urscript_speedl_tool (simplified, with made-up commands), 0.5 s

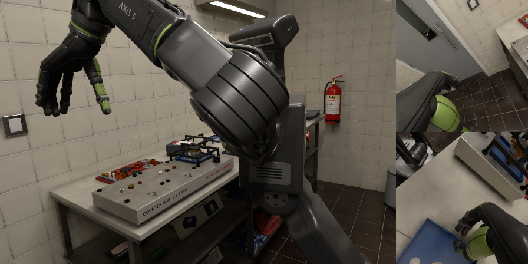R 176 458 1525, 15 97 19, -60 24 -76, 15, tips 15 32 124, 23 62 126, 6 62 125, -10 40 66, -21 39 60. L -227 49 504, 0 100 0, 92 0 -39, 96, tips 15 12 123, 21 -106 124, 4 -106 125, -13 -107 122, -28 -104 102. Base. Camera 1350, -1 21 98, 100 6 0

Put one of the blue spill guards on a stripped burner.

right: speedl(in_tool([0.002, 0.011, 0.032, 0.01, 0.00, 0.00]), a=5)
right: rq_move(214)
right: set_thumb([0.000, 0.000, 0.000])
right: set_index([0.000, 0.000, 0.000])
right: set_middle([0.000, 0.000, 0.000])
right: set_ring([0.000, 0.000, 0.000])
right: set_little([0.000, 0.000, 0.000])
left: speedl(in_tool([-0.004, 0.002, 0.001, 0.00, 0.00, 0.00]), a=5)
left: rq_move(0)
left: set_thumb([0.000, 0.000, 0.000])
left: set_index([0.000, 0.000, 0.000])
left: set_middle([0.000, 0.000, 0.000])
left: set_ring([0.000, 0.000, 0.000])
left: set_little([0.000, 0.000, 0.000])
set_base([0.000, 0.000, 0.000])
